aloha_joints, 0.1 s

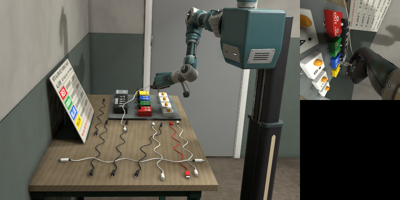R joints 60 95 -131 132 -30 -86 71, 248 -485 109, 3 -86 -51, 100 3 1, 1, tips 18 35 106, 19 56 108, 7 45 63, -10 43 57, -22 41 51. Torso joints 805. Base. Camera 774 1261 591, -26 -92 -29, -97 26 3
[1.046, 1.656, -2.285, 2.297, -0.518, -1.504, 1.237, 0.01, 0.018, 0.035, 0.106, 0.019, 0.056, 0.108, 0.007, 0.045, 0.063, -0.010, 0.043, 0.057, -0.022, 0.041, 0.051, 0.805, 0.000, 0.000, 0.000]

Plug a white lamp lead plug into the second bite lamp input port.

[0.968, 1.546, -2.345, 2.236, -0.511, -1.628, 1.363, 0.00, 0.019, 0.041, 0.103, 0.020, 0.050, 0.105, 0.007, 0.045, 0.063, -0.010, 0.043, 0.057, -0.022, 0.041, 0.051, 0.805, 0.000, 0.000, 0.000]
